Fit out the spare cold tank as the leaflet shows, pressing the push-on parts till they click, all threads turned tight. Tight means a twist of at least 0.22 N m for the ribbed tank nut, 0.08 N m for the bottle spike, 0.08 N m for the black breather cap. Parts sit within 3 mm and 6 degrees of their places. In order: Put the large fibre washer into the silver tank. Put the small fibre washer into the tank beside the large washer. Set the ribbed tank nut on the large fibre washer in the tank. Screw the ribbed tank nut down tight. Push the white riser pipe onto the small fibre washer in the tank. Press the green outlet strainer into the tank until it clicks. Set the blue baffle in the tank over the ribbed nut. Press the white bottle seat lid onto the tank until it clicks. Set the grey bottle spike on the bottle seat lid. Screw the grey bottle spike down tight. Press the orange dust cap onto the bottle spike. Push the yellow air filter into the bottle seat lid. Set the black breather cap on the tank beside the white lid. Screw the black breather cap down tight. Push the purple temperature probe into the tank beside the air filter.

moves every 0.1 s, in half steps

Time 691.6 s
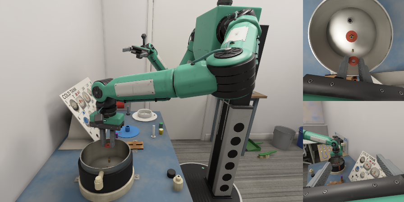C519 R474512497460509409410479537110e556573577 L466595380499600500401500516023e549515346

L504522501
hold
L502498501
hold
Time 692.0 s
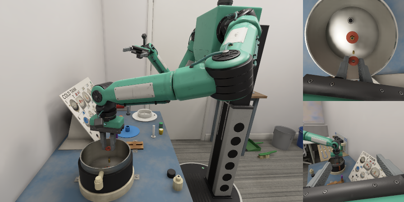C519 R474512497460509409410479537110e556573577 L466597380500600500401500517023e549516347

hold
hold
L503496503
L503496505
hold
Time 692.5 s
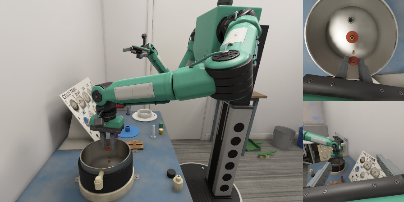C519 R474512497460509409410479537110e556573577 L466597380500600500401500517023e549516347

hold
L500498502
hold
L500506502
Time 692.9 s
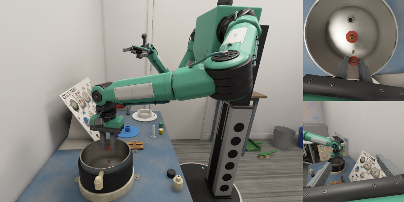C519 R474512497460509409410479537110e556573577 L466597380500600500401500517023e549516347

L502522501
L502538501
L502546500
L502540500
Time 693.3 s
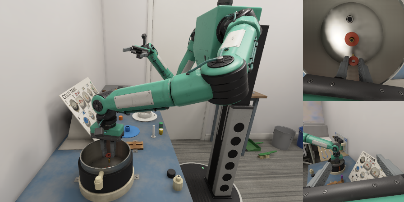C519 R474512497460509409410479537110e556573577 L466605380500600500401500517023e548519349

L502530501
L502516501
hold
L500498502
hold
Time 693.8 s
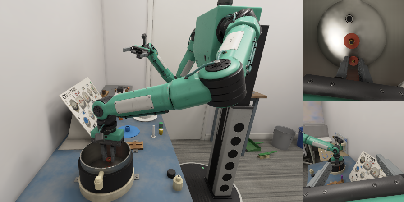C519 R474512497460509409410479537110e556573577 L466609380500600500401500517023e547521350

hold
L502502501
L502508501
L500510502
L500508502
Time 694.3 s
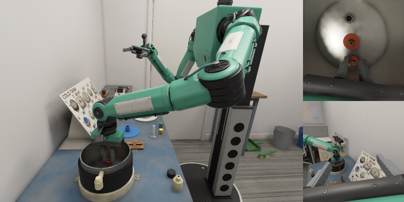C519 R474512497460509409410479537110e556573577 L466611380500600500401500517023e547522350

L502504501
hold
hold
L502498501500500500511
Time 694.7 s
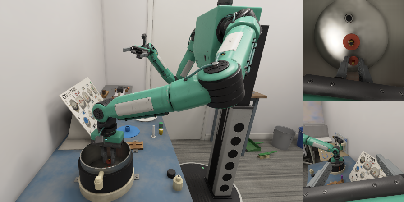C519 R474512497460509409410479537110e556573577 L466612380500600500401500517023e547523351

hold
hold
hold
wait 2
L502476501
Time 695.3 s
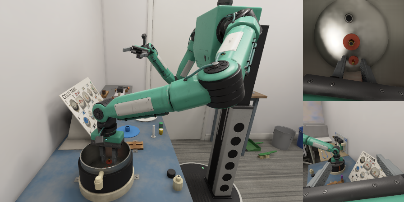C519 R474512497460509409410479537110e556573577 L466611380500600500401500517034e547522350

L502452501499500502500
L502424501498500507500
L510404498497498511500
L528402487490494525500
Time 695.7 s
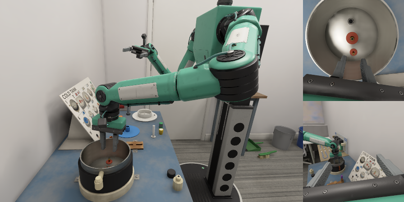C519 R474512497460509409410479537110e556573577 L467594379493600497401493516034e551516345

L550412479485490537518
L576436472485488537500
L595460468487486528500
L606484469493488514500
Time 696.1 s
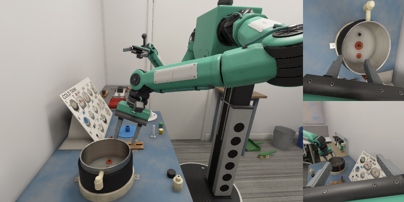C519 R475512497460509409410478537110e556573577 L485582373470594485405471509052e572504334

L608500470498488500500
L610514470500486494500
L610524470501488489500
L613536473511488479500
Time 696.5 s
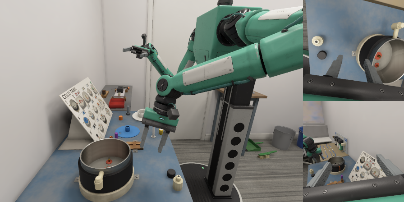C519 R474512497460509409410479537110e556573577 L509586366477596484403477500052e588492329

L612544478521488468500
L600550481523490467500
L585554485520494474500
L555548490513496484500
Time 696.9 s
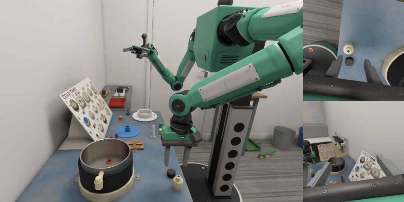C519 R474512497460509409410479537110e556573577 L529598362498600498400498491052e594486329

L530536495
L512520499
hold
hold
hold
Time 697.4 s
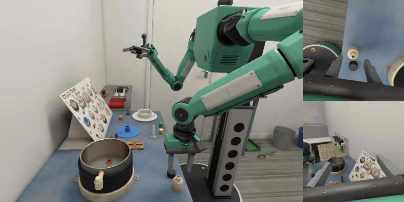C519 R474512497460509409410479537110e556573577 L531602361500600499400500490052e594487329

L501510506
L502524508
L501538506
L501546504
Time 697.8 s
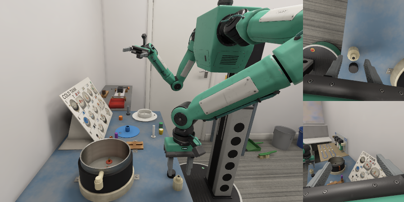C519 R474512497460509409410479537110e556573577 L531607362500600499400500490052e592490329

L501550504
L502544501e478524503
L502532501e484520504
L499520502e490514502
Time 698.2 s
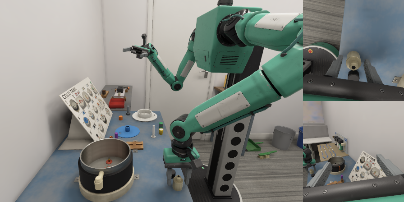C519 R474512497460509409410479537110e556573577 L531616362500600499400499490052e588496330

L505512503
hold
L502498501
L500496502500500500477
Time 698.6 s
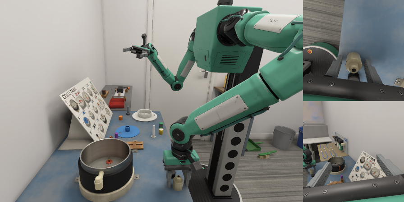C519 R474512497460509409410479537110e556573577 L531618362500600499400500490052e587497330

hold
L502498501
hold
hold
L502498501500500500495
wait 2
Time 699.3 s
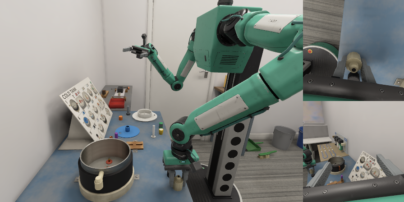C519 R474512497460509409410479537110e556573577 L531618362500600499400500490033e587497330

L500478500
L496452501499498502500
L478426502490492511500
L455412503483486521500
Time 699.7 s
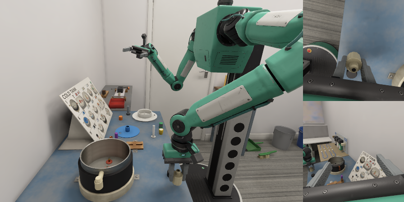C519 R474512497460509409410479537110e556573577 L529609362496600496401496488033e590492329

L433408503481482530500
L419410504482480534500
L411418506490480527500
L407428509499480519500
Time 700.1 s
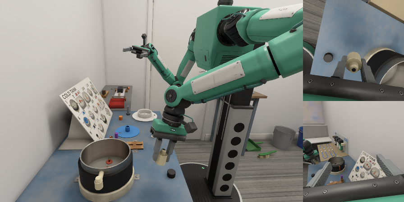C519 R474512497460509409410479537110e556573577 L512590363477596482407473476033e590489329

L402436513505478513500
L398444514509478510500
L396456514512480505500
L395470516516480496500e421546520
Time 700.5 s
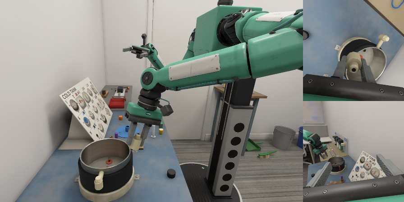C519 R474512497460509409410479537110e556573577 L489579365473595484414469459033e580497331

L402496519520480482500e399552532
L412522518522480472500
L434552517519486468500
L460568514514490474500
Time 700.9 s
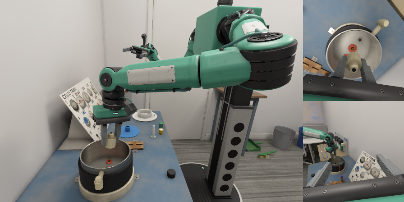C519 R474512497460509409410479538110e556573577 L470584368493600496417492444033e559509339

L484564508507494486500
L497546503
L502522501500500500500
hold
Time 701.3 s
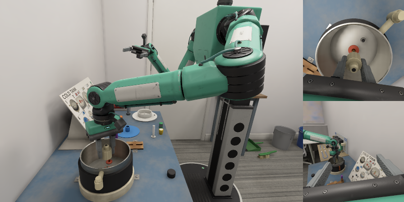C519 R475512497460509409410479537110e556573577 L467595369500600500419500442033e553515344

hold
hold
L502510501
L502524501
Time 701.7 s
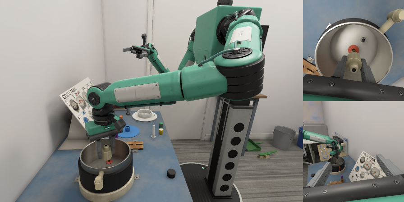C519 R474512497460509409410479537110e556573577 L467596369500600500419500442033e553515344

L500536502
L500542502
L500536502
L500524502
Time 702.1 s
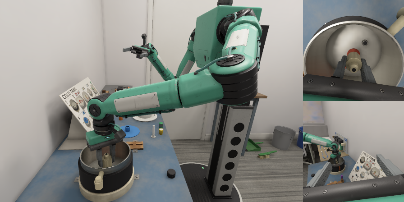C519 R474512497460509409410479537110e556573577 L467604369500600500419500442033e552519346

L502518501
L503514503
L502508501
hold
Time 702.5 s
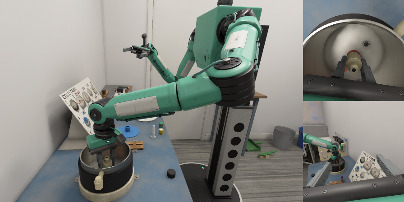C519 R474512497460509409410479537110e556573577 L467607369500600500419500442033e551520347

hold
L502502500500546500500
L502502500500592500500
L500502500500610500500
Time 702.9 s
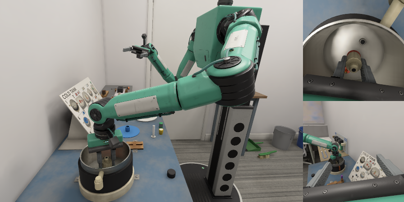C519 R475512497460509409410479537110e556573577 L467607369500600500404500472033e551520347

L500500498500612500500
L498500499500612502500e490490501
L498500499500612502500
L496500499500612502500
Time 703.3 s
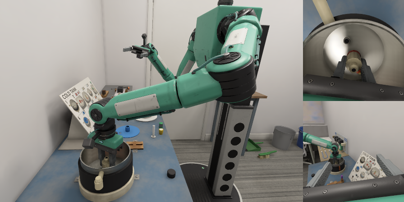C519 R475512497460509409410479537110e556573577 L468608369500600500415500552033e550517346

L496500499500614502500
L494500500500614502500
L492500502499612502500
L493500504499612502500
